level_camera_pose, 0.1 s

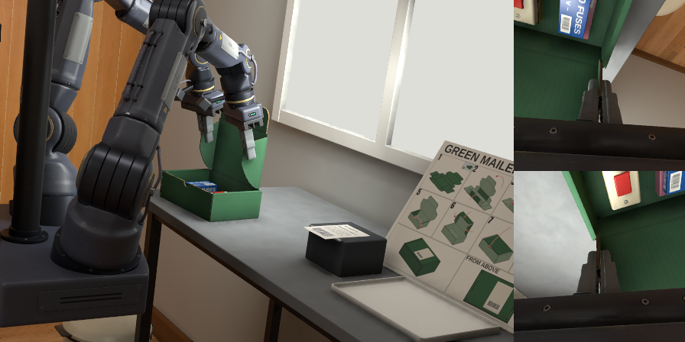R 31 370 1896, 29 95 13, -43 0 90, 2. L -77 370 2038, 20 95 24, -75 -1 66, 2. Base. Camera 524, 3 21 98, 99 -13 0
R508592724529595513457500590002 L481592760520595524425499566002 B500500500

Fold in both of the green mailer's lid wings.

R508593723527595517447500585000 L480593760523595521433500574000
